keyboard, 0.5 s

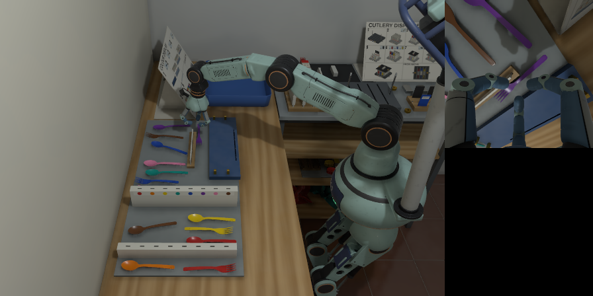R -91 1055 1400, -6 100 3, 94 5 32, 32, tips 0 -26 133, 19 11 133, -19 11 133. Base. Camera 1973, 1 65 76, 100 -2 0

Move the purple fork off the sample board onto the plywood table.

> d14 f35 w17 k2 e14 x4 thumb 0 2 0 index 0 -1 0 middle 0 -1 0
